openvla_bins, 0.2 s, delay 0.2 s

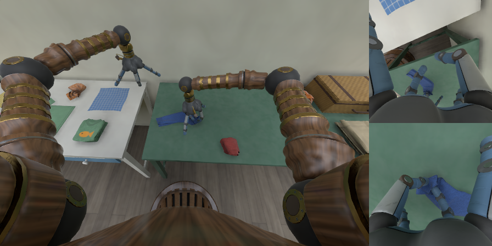R 77 -23 866, 24 65 72, -81 -27 52, 16, tips 0 -19 179, 136 0 165, 0 16 177, -136 0 166. L -318 -290 862, 0 55 83, -34 -78 52, 36, tips 0 28 179, 146 0 157, 0 -28 179, -146 0 157. Base. Head 0 56. Camera 1546, 0 -55 -83

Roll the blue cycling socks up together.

126 126 129 134 119 133 44 128 128 128 128 128 128 129 129 129 129 128 129 128 128 128 128 128 128 47 128 128 128 128 128 128 128 128 128 128 128 128 128 128 128 128 128
